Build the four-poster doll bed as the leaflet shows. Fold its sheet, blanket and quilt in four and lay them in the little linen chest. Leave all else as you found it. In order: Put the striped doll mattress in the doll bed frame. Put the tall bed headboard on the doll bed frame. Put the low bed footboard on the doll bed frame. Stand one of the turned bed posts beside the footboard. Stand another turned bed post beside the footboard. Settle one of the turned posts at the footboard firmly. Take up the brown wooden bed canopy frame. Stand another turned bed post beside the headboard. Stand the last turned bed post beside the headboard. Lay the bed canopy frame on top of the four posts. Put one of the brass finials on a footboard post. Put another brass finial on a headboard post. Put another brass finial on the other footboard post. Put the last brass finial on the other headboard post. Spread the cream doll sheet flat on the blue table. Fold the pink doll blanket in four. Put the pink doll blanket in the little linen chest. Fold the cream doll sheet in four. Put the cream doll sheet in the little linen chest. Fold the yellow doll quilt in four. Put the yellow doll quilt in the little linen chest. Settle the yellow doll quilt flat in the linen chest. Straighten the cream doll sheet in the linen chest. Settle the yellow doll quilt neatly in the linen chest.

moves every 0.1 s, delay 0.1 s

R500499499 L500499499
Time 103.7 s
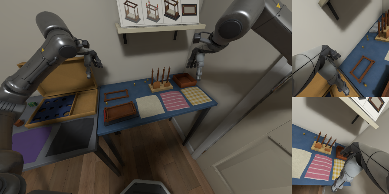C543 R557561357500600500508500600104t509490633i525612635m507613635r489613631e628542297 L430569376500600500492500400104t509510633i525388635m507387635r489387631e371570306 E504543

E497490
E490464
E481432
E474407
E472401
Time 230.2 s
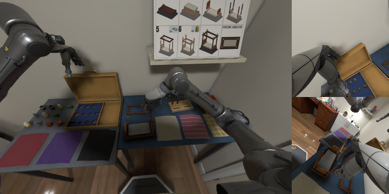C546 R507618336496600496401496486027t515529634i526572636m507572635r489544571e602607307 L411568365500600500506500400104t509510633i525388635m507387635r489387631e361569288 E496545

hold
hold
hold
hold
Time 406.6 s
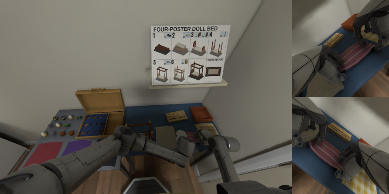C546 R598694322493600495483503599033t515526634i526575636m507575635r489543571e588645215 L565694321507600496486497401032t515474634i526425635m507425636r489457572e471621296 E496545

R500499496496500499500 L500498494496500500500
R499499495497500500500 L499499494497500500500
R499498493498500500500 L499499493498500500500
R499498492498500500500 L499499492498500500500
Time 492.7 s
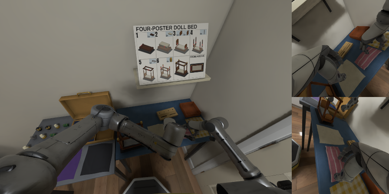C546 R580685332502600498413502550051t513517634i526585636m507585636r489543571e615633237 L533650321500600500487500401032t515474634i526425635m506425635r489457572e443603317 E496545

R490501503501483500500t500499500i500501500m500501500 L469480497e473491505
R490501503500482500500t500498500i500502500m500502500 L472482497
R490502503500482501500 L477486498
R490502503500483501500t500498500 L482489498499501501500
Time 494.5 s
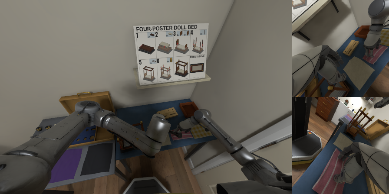C546 R571693336501600500401501487058t513514634i526588636m507588636r489543571e616629259 L519641320500600500485500401032t515474634i526425635m506425635r489457572e430600318 E496545

R499503499
R500503499
R500503499
R499502499
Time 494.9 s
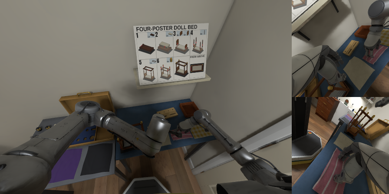C546 R571695336501600500401501487058t513514634i526588636m507588636r489543571e615630260 L519641320500600500485500401032t515474634i526425635m506425635r489457572e430600318 E496545

R499502499
R499501499t500502500i500499500m500498500
R500502499t500505500i499498500
R501502499t500501500i500499500
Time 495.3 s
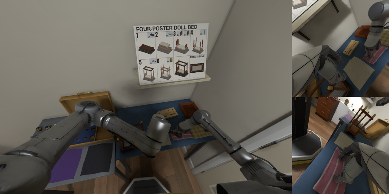C546 R571695336500600500401500488056t513515634i526587636m507587635r489543571e615630260 L519641320500600500485500401032t515474634i526425635m506425635r489457572e430600318 E496545

R502502499t500503500i500498500m500498500
R503502499t501511498i499493499m500494499r500500498
R503502499t501520497i499489499m500490498r500500497
R503501499t502522495i499487498m500488497r500500497
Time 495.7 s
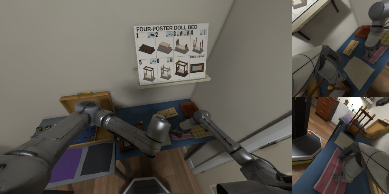C546 R572696336500600500401500488044t514523633i525583635m507583635r489543570e615630260 L519641320500600500485500401032t515474634i526425635m506425635r489457572e430600319 E496545

R502501499t501516496i499488498m500490498r500500497
R502501499t499507499m500493500r500500497
R502501499t498498502i500498501m500498501r500500497
R502501499t498495502m500500501
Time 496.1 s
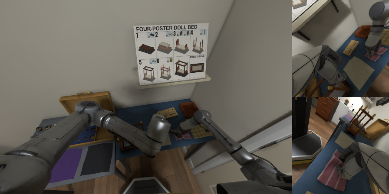C546 R572696336500600500401500487013t517541630i524570633m507571633r489543566e615630260 L519641320500600500485500401032t515474634i526425635m506425635r489457572e430600318 E496545

R502501499t498494502i501502502m500502501r500500501
R503502499t498492502i501503501m500502501r500500504
R503503499t498491502i501504501m500503501r500500506
R503503499t499495501i501502501m500501501r500500505
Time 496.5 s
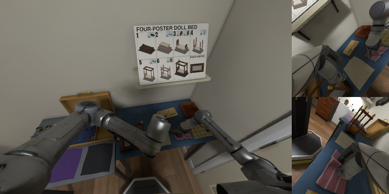C546 R573696336500600500401500488023t516533633i525572634m507573634r489543568e616629260 L519641320500600500485500401032t515474634i526425635m506425635r489457572e430600319 E496545

R503503499t500500501
R503502499t500507499i500498500m500497500r500500499
R503503499t501515496i499494499m500493498r500500497
R503502499t502520494i499490498m499490497r500500497
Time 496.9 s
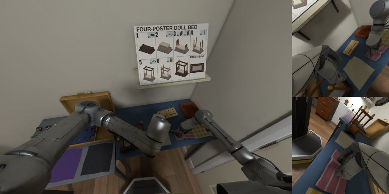C546 R574696336500600500401500488021t516535633i525572635m507572634r489543570e616629260 L519641320500600500485500401032t515474634i526425635m506425635r489457572e430600319 E496545

R503502499t501515495r500500497
R502502499t500509497i500494499m500495499r500500497
R502501499t499506498i500496499m500496499r500500497
R502502499t499506498i500495499m500496499r500500497
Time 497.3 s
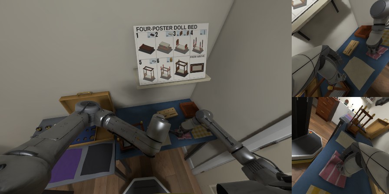C546 R575696336500600500401500488000t519549629i525565633m506563632r489543566e616629260 L519641320500600500485500401032t515474634i526425635m506425635r489457572e430600319 E496545

R502502499t499507498m500496499r500501497
R503502499t500508497i499494499m500496499r500501497
R503502499t500508497i499493499m500496499
R503503499t500509497m500495499r500501498
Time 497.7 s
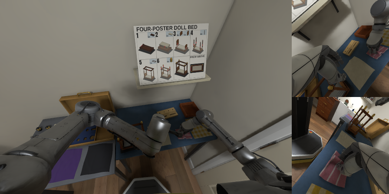C546 R576696337500600500401500488000t519550630i525565634m506562633r489544562e617629260 L519641320500600500485500401032t515474634i526425635m506425635r489457572e430600319 E496545

R502503499t500509496i499492498m500495498
R503503499t500510496i499492498m500495498r500502499
R503503499t500511496m500494498
R503503500t500511496
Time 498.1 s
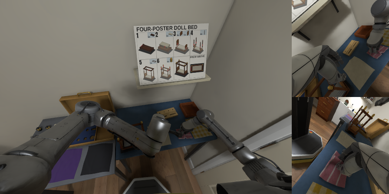C546 R577696337500600500401500488000t519549630i525564634m507561633r489546561e617628260 L519641320500600500485500401032t515474634i526425635m506425635r489457572e430600319 E496545

Rt500511496i499491498
R501503499t500511495m499494497
Rt500512495i499490497m499493497
Rt500512495
Rt500512495
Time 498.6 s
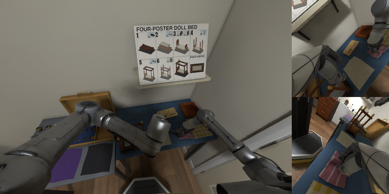C546 R578696337500600500401500488000t519549631i526563635m506560634r489547561e617628261 L519641320500600500485500401032t515474634i526425635m506425635r489457572e430600319 E496545

Rt501513495
Rt501513495
Rt501513495
Rt501513495i498490497m500493497
Rt501513494
Rt501513494
Rt501513494
R500498499t501514494
R500497499t501514494
R500495499t501514494m499492496
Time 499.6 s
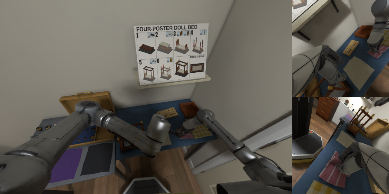C546 R578695337500600499401500487000t519549631i526564635m507560634r489547561e617628260 L519641320500600500485499401032t515474634i526425635m506425635r489457572e430600318 E496545

R499492499t501514494i498489496
R499490499t501514494
R499490499t501514494
R499491499t501514494
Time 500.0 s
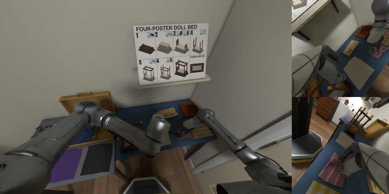C546 R578692337501600500401501488000t519549632i526564635m506560634r489547561e618627260 L519641320500600500485500401032t515474634i526425635m506425635r489457572e430600318 E496545

R499491499t501514494
R499490499t501514494
R499490499t501514494
R499492499t501514494
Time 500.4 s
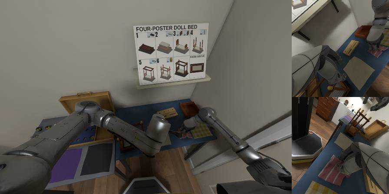C546 R578689337501600500401501488000t519549632i526564635m506560634r489547561e620626259 L519641320500600500485500401032t515474634i526425635m506425635r489457572e430600318 E496545

Rt501514494
Rt501514494
Rt501514494
Rt501514494
Rt501514494
R499496499500501500500t501514494
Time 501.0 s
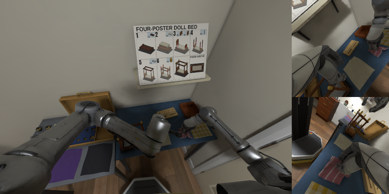C546 R578688337501600500401501488000t519549632i526564635m506560634r489547561e620626260 L519641320500600500485500401032t515474634i526425635m506425635r489457572e430600318 E496545

R499489499500502500500t501514494
R500483500500503500500t501514494
R502479502500505499500t501514494
R504481504500508499500t501514494
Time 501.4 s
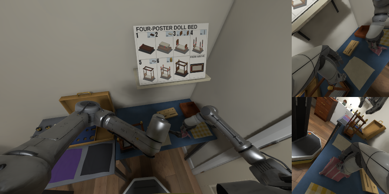C546 R578682337501600500400501492000t519549632i526564635m506560634r489547561e622624259 L519641320500600500485500401032t515474634i526425635m506425635r489457572e430600318 E496545

R505486504500511499500t501514494
R506492504500513499500t501514494
R507495505500514498500t501514494
R508496506500514498500t501514494
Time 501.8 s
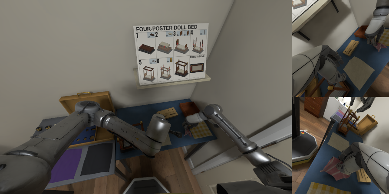C546 R581678339503600499400503509000t519549632i526564635m506560634r489547561e623624256 L519641320500600500485500401032t515474634i526425635m506425635r489457572e430600318 E496545

R508496506500514498500t501514494
R509497506500514498500t501514494
R509497507500514497500t501514494
R509497507500514497500t501514494
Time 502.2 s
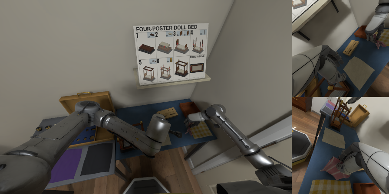C546 R585678342505600497404506529000t519549632i526564635m506560634r489547561e623624254 L519641320500600500485500401032t515474634i526425635m506425635r489457572e430600318 E496545

R508497506500514498500t501514494
R508497506499514498500t501514494e495506497
R508497506500514498500t501514494
R509497507500514498500t501514494
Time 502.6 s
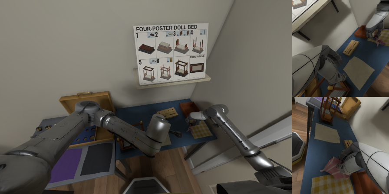C546 R589677345507600495412509547000t519549632i526564635m506560634r489547561e621626253 L519641320500600500485500401032t515474634i526425635m506425635r489457572e430600318 E496545

R509498507499514498500t501514494
R509498508499514498500t501514494
R509498509499514498500t501514494
R510498509498514498500t501514494
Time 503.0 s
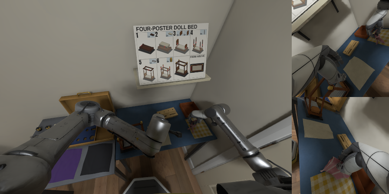C546 R593676349508599492424511564000t519549632i526563635m506560634r489547561e620627253 L519641320500600500485500401032t515474634i526425635m506425635r489457572e430600318 E496545

R510498509498514498500t501514494
R510499509498514498500t501514494
R509500509498514498500t501514494
R509500509498514498500t501514494
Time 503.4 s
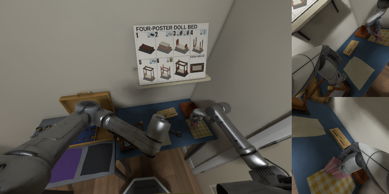C546 R598676352508599487438515577000t519549632i526563635m506560634r489547561e618628255 L519641320500600500485500401032t515474634i526425635m506425635r489457572e430600318 E496545

R509499509498514498500t501514493
R510499509499514498500t501514493
R510499509499514498500t501514494
R510500509498514498500t501514494
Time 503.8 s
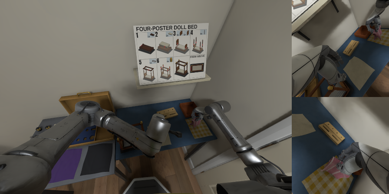C546 R602677356507598482455519587000t519549632i526563635m506560634r489547561e616629257 L519641320500600500485500401032t515474634i526425635m506425635r489457572e430600318 E496545

R509499510498514498500t501514494
R509499510498514498500t501514494
R509499509498514498500t501514494
R509499508499512498500t501514494
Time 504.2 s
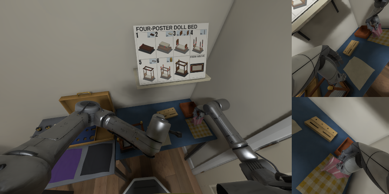C546 R606677360505597478474523594000t519549632i526563635m506560634r489547561e614630262 L519641320500600500485500401032t515474634i526425635m506425635r489457572e430600318 E496545

R507499506499509498500t501514494
R504499503499506499500t501514494
R501498501500503499500t501514494
Rt501514494
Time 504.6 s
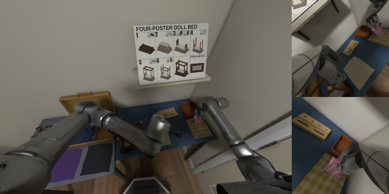C546 R608677362504597476483524596000t519549632i526563635m506560634r489547561e612630264 L519641320500600500485500401032t515474634i526425635m506425635r489457572e430600318 E496545

Rt501514494
R499499499t501514494
Rt501514494
Rt501514494
R499499501t501514494
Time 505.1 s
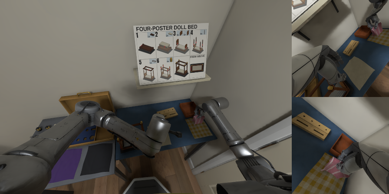C546 R608677362504597476483524596000t519549632i526563635m506560634r489547561e612630264 L519641320500600500485500401032t515474634i526425635m506425635r489457572e430600318 E496545

R499499505t501514494
R499500509t501514494
R499500511499500500500t501514494
R498500512t501514494
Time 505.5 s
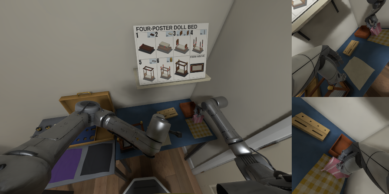C546 R608677366504597476483525595000t519549632i526563635m506560634r489547561e612630267 L519641320500600500485500401032t515474634i526425635m506425635r489457572e430600318 E496545

R498500512t501514494
R498500511t501514494
R498500511500500499500t501514493
R499500511t501514493
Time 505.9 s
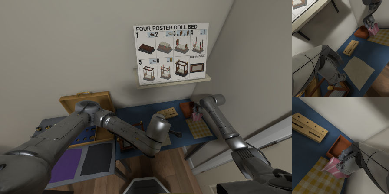C546 R608678371504597475483526595000t519549632i526563635m506560634r489547561e610628273 L519641320500600500485500401032t515474634i526425635m506425635r489457572e430600318 E496545

R498500512t501514494
R498501512500500500500t501514494
R497501512t501514494
R497501511t501514494
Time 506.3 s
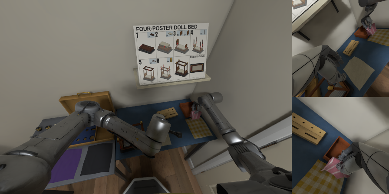C546 R608679376504596474483526595000t519549632i526563635m506560634r489547561e608627278 L519641320500600500485500401032t515474634i526425635m506425635r489457572e430600318 E496545

R496500512500500500500t501514494
R497501511499500499500t501514494
R497501511t501514494
R497502511t501514494
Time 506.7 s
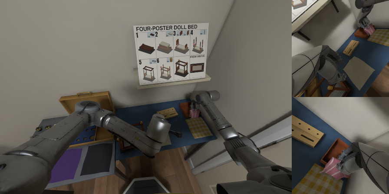C546 R607680381505596473484527595000t519549632i526563635m506560634r489547561e606625284 L519641320500600500485500401032t515474634i526425635m506425635r489457572e430600318 E496545

R497502511t501514494
R497503510500500500500t501514494
R497505510t501514494
R497507509t501514494
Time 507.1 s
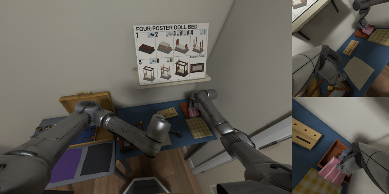C546 R606682386505596473483528595000t519549632i526563635m506560634r489547561e603623289 L519641320500600500485500401032t515474634i526425635m506425635r489457572e430600318 E496545

R497507508t501514494
R497508507t501514494
R498508507502500500500t501514494
R498508507503500500500t501514494
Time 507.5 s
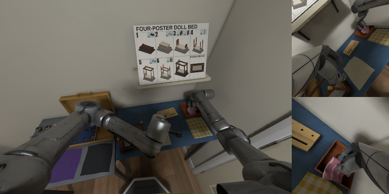C546 R605686390505596473483527595000t519549632i526563635m506560634r489547561e600622293 L519641320500600500485500401032t515474634i526425635m506425635r489457572e430600318 E496545

R498508506504500500500t501514494
R497507507504500500500t501514494
R497506507505500501500t501514494
R497505508506500501500t501514494
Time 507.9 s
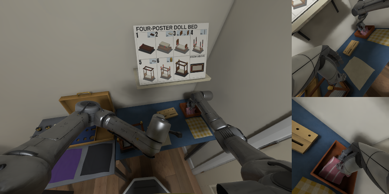C546 R605689393504598478483522596000t519549632i526563635m506560634r489547561e598622294 L519641320500600500485500401032t515474634i526425635m506425635r489457572e430600318 E496545

R498505507506500501500t501514494
R498503506505500501500t501514494
Rt501514494
R499499500t501514494
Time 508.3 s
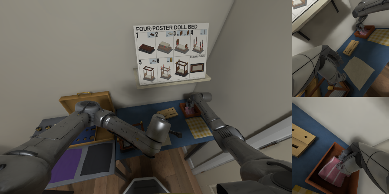C546 R604691396503599484483516597000t519549632i526563635m506560634r489547561e597623294 L519641320500600500485500401032t515474634i526425635m506425635r489457572e430600318 E496545

Rt501514494
Rt501514494
Rt501514494
Rt501514494
Rt501514494
R498498499t501514494
Rt501514494
Rt501514494
Rt501514494
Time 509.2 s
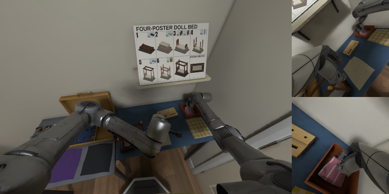C546 R604691396503599484483516597000t519549632i526563635m506560634r489547561e597623294 L519641320500600500485500401032t515474634i526425635m506425635r489457572e430600318 E496545

Rt501514494
R500498498504500500500t500510495i498491497m500494497r500499501
R500498498509501501500t499501499i499494498m500498499r500498505
R500499497511501502500t498489502i500501500m501505501r500497508
R499499498510500502500t498489503m501503502r500499506
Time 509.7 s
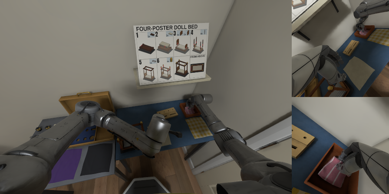C546 R604691397501600494483506598000t518546632i525562635m506561634r489544566e598626289 L519641320500600500485499401032t515474634i526425635m506425635r489457572e430600318 E496545

R499499498507500501500t498487503i500504501m500507502r500499506
Rt498490501i500506501m500507501
Rt498490500i500509500m500509500
Rm500507500
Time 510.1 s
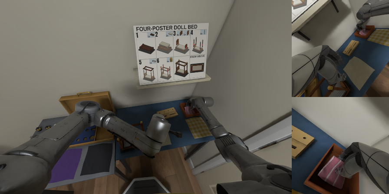C546 R604691397501600500483500599022t515531635i525569636m507570636r489543571e598628286 L519641320500600500485500401032t515474634i526425635m506425635r489457572e430600318 E496545

R499498499
hold
hold
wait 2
R499498499503499501500t500499499i500502500m500501499
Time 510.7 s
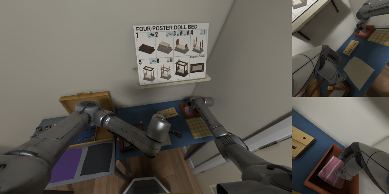C546 R604691397501600500483500599030t515528634i525573635m507574636r489543571e598628286 L519641320500600500485500401032t515474634i526425635m506425635r489457572e430600318 E496545

R499498499505499502500i500501500
R500498499504500501500t499496500i500504500m500504500
R499497499503500500500t499493500i500507500m500507500
R499494499t499492500i500508500m500508500
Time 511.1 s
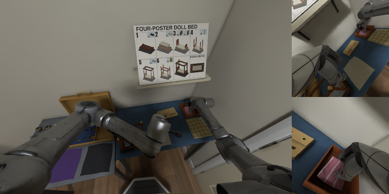C546 R604691397499600505483495598038t514524634i526578635m507578635r489543571e599629284 L519641320500600500485500401032t515474634i526425635m506425635r489457572e430600318 E496545

R499489499
R499483499
R499480498t500500501i500499500m500499500
R498478495t500501500i500499500m500499500
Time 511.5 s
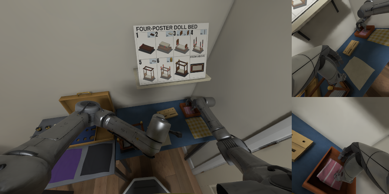C546 R604686397499600506483494598049t513518634i526583635m507583635r489543571e601629283 L519641320500600500485499401032t515474634i526425635m506425635r489457572e430600318 E496545

R497480491t500502500i500499500
R496483486499500500500t500503500
R496484484t500508499i500497500m500497500r500501498
R496486484499500500500t500502500r500501500
